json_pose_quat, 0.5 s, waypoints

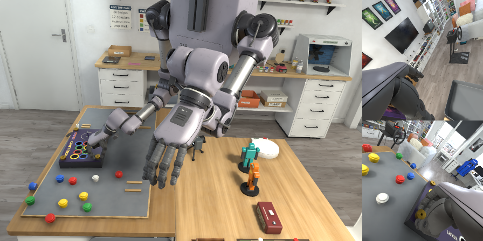R 340 -332 951, 0 2 -100, 69 -72 -1, 17, tips 15 32 123, 22 65 125, 5 62 124, -12 43 56, -28 40 50. L 589 256 1362, 0 0 -100, -100 0 0, 96, tips 15 12 123, 26 -105 124, 5 -106 125, -16 -106 122, -40 -102 103. Base. Camera 958 523 1723, -73 -48 -48, -58 81 7
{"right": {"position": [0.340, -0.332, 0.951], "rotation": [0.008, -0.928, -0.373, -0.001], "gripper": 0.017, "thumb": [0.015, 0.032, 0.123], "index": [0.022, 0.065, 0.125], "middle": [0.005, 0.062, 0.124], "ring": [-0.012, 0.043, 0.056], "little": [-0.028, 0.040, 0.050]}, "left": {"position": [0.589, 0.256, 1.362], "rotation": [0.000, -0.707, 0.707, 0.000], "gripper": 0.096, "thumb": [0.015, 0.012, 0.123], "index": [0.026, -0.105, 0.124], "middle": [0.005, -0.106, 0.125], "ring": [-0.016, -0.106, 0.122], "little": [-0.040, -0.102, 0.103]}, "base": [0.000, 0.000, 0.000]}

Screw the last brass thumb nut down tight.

{"right": {"position": [0.342, -0.333, 0.952], "rotation": [-0.001, -0.987, 0.162, 0.000], "gripper": 0.002, "thumb": [0.019, 0.054, 0.115], "index": [0.021, 0.050, 0.120], "middle": [0.005, 0.055, 0.121], "little": [-0.027, 0.040, 0.051]}}
